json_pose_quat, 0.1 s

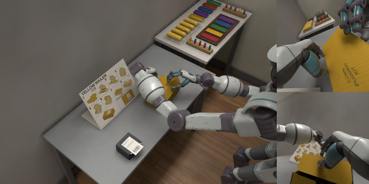R 685 6 174, 54 69 -47, 61 6 79, 44, tips 21 24 153, 30 89 154, 6 89 154. L 836 21 95, -13 -6 -99, -16 99 -4, 56, tips 21 -20 153, 30 -97 155, 6 -96 155. Base. Camera 62 1144 1528, 41 -52 -75, -78 -62 0
{"right": {"position": [0.685, 0.006, 0.174], "rotation": [0.053, 0.459, 0.726, 0.510], "gripper": 0.044, "thumb": [0.021, 0.024, 0.153], "index": [0.030, 0.089, 0.154], "middle": [0.006, 0.089, 0.154]}, "left": {"position": [0.836, 0.021, 0.095], "rotation": [0.069, 0.081, -0.994, 0.024], "gripper": 0.056, "thumb": [0.021, -0.020, 0.153], "index": [0.030, -0.097, 0.155], "middle": [0.006, -0.096, 0.155]}, "base": [0.000, 0.000, 0.000]}

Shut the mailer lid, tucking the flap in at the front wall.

{"right": {"position": [0.697, 0.007, 0.164], "rotation": [-0.004, 0.502, 0.729, 0.466], "thumb": [0.018, 0.024, 0.153]}, "left": {"position": [0.835, 0.025, 0.079], "rotation": [0.071, 0.084, -0.994, 0.006], "gripper": 0.054, "thumb": [0.023, -0.021, 0.153], "index": [0.030, -0.094, 0.155]}}
